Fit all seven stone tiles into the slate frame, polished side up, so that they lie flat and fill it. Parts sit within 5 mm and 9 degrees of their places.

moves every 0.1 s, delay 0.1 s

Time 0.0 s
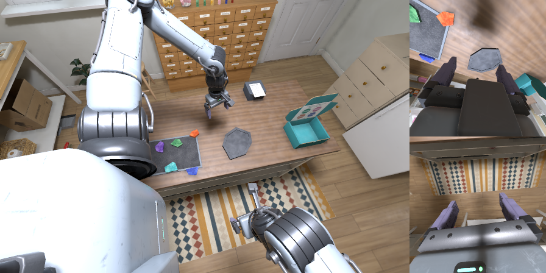C563 R534652251498599514594497534094e566558180 L515669371510599497586492550094e452550370 E578563

hold
B500500502
B500500507
B500500514
B500500521
B500500527
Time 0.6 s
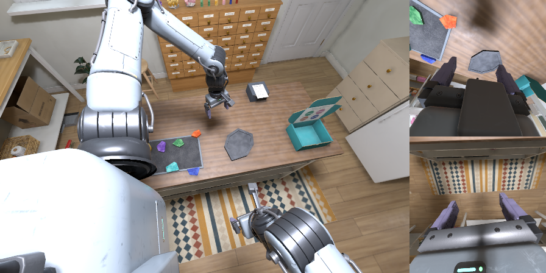C563 R534652252498599513594497535094e566558180 L514669371510599497586492550094e452550370 E578563

B500500534
B500500540
B500500546
B500500551
B500500557
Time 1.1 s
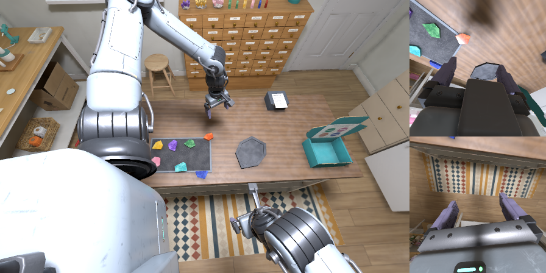C563 R534652253498599513594497534094e565558180 L514669372511599497586492550094e454550371 E578563

B500500562
B500500567
B500500570
B500500574
B500500577
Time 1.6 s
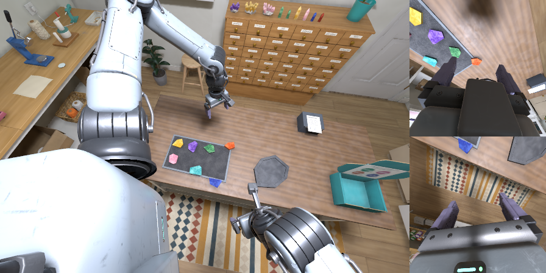C564 R535653253498599513593497537094e567559180 L512670372511599497585492552094e453551370 E578563

B500500579
B500500581
B500500582
B500500583
B500500584
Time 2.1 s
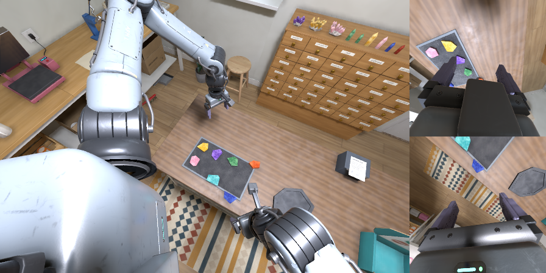C563 R537654254498599513593497537094e570560181 L513671373511599497584492553094e455552371 E578563

B500500583
B500500582
B500500581
B500500579
B500500575
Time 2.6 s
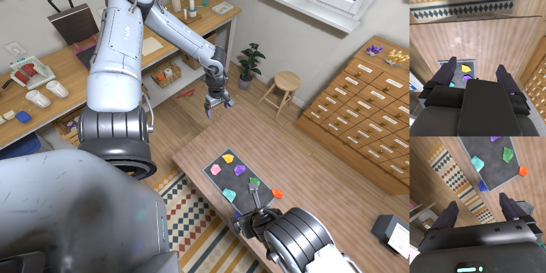C563 R532650256498599513593497537094e564556182 L509667375511599497585492552094e450548373 E578563

B500500572
B500500569
B500500565
B500500561
B500500555
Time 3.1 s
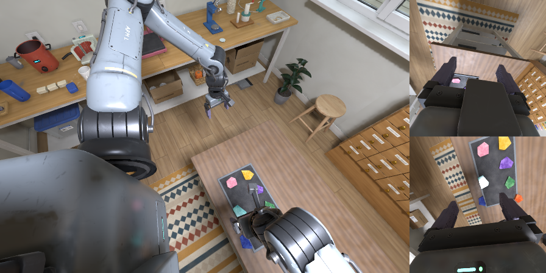C563 R537652252498599513593497536094e569558179 L515669371511599497585492552094e455550369 E578563

B500500550
B500500544
B500500538
B500500532
B500500525
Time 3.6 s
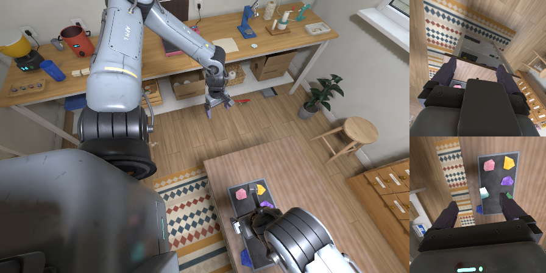C562 R535652254498599513594497534094e566558182 L516669374511599497586492550094e454549373 E578563

B500500518
B500500512
hold
hold
hold
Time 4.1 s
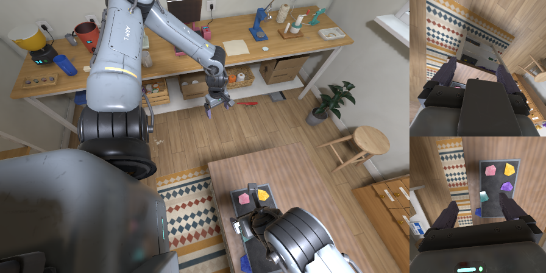C563 R536652252498599513594497534094e567557181 L516669371511599497586492550094e453549371 E578563

E495500
E478501
E452502
E421503
E392503
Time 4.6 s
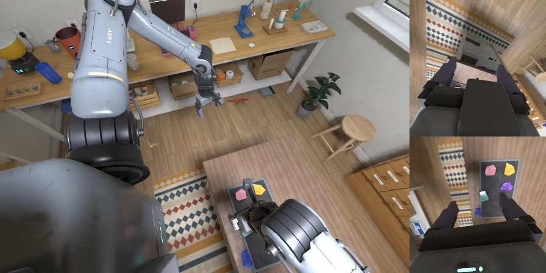C562 R534651257497599513591497542094e571557189 L504668375511599498582492557094e442549369 E571563

E367504
E350505
E340505
E339505
E347505
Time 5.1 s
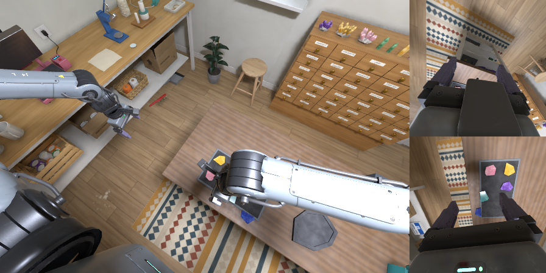C564 R512652273489599508543497590094e584557245 L414668344510599505526492596094e369549299 E528565

E363505
E385504
E414503
E447502
hold
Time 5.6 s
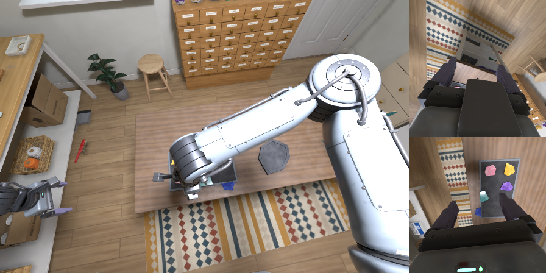C565 R487652274486599499472497596094e560558301 L366669263504599510456492589094e362550200 E490566

hold
hold
hold
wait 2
R502508505499500502480
R504517511498500504500
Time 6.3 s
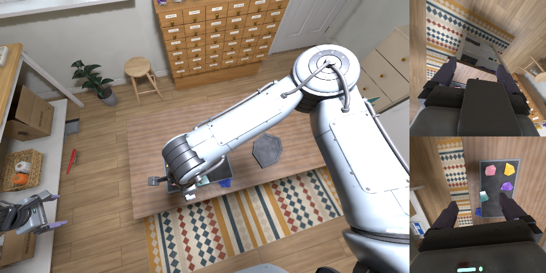C566 R480651266487599498464497593094e550557299 L361668243503599511448492585094e363549180 E487566

R507526520497500508500
R509532528496501511500
R511535532495501513500
R511535532494500514500
R511535532494500514500
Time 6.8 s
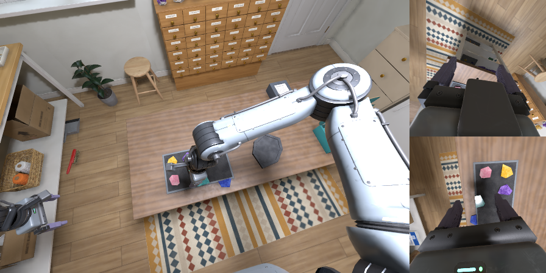C566 R484666277471595492465498593074e569570301 L361668243503599511448492585094e363549180 E487566

R511535532495501513500
R511535533495501513500
R511534533495500513500
R512534532495500514500
R511533532495501514500
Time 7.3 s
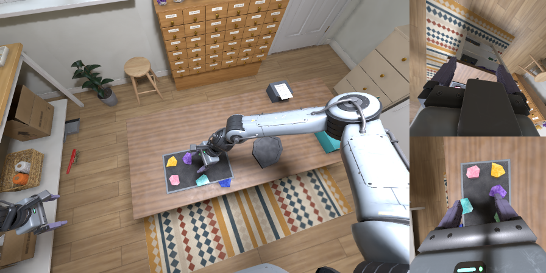C566 R490685295449584482465499594074e587586296 L361668243503599511448492585094e363549180 E487566

R512533532495501513500
R510530531495501513500
R509527527496501511500
R508524521497500508500
R505517514498500506500
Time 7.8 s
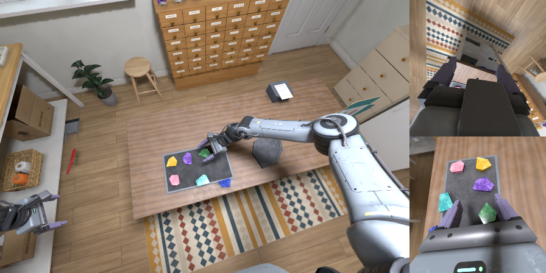C566 R496702312430567475466500594074e586601291 L361668243503599511448492585094e363549180 E487566

R502511509
R501508504500501501500
R500505501
R500503500500500500500
R500502500
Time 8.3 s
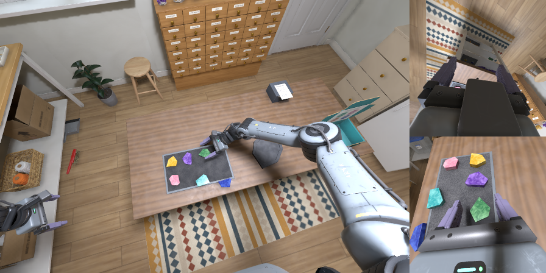C566 R497708316426562474467500594074e581607289 L361668243503599511448492585094e363549180 E487566

R500501500
hold
hold
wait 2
R499504500
R499508500
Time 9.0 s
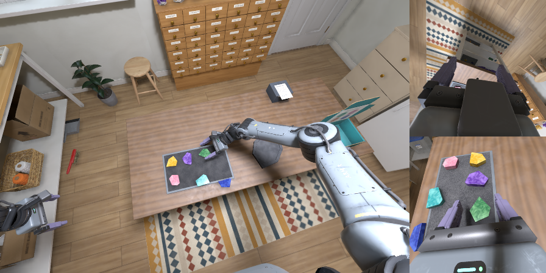C566 R497709316426563474466500594074e581607289 L361668243503599511448492585094e363549180 E487566

R498511499
R499512500
R499511500
R500509500
R500506500
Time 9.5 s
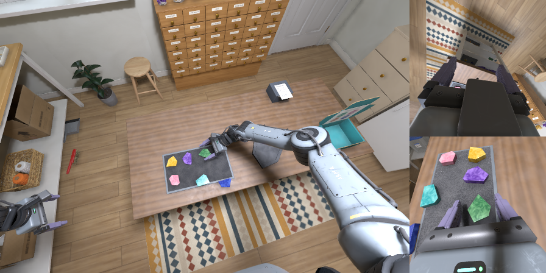C566 R496714316427563474466500594074e577611287 L361668243503599511448492585094e363549180 E487566

R500504500
hold
hold
R500500500500501500473
hold
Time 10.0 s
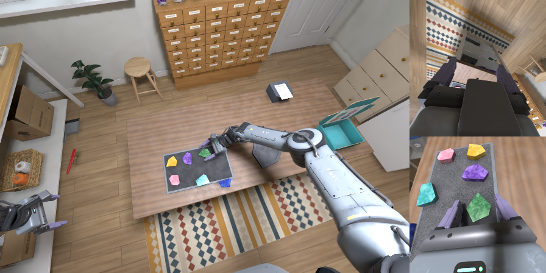C566 R496716316426563474466500594074e575613287 L361668243503599511448492585094e363549180 E487566

hold
hold
hold
hold
hold
